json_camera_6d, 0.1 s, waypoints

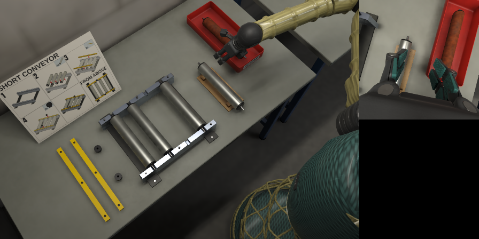R 193 -273 1453, -24 12 96, 78 -56 27, 65. Base. Camera 1371, -1 -41 -91
{"arm": {"position": [0.193, -0.273, 1.453], "rotation": [-0.573, -0.818, -0.047, 0.782, -0.563, 0.266], "gripper": 0.065}, "base": [0.000, 0.000, 0.000]}

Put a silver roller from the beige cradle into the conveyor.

{"arm": {"position": [0.187, -0.224, 1.439], "rotation": [-0.583, -0.810, -0.062, 0.774, -0.577, 0.260], "gripper": 0.065}, "base": [0.000, 0.000, 0.000]}
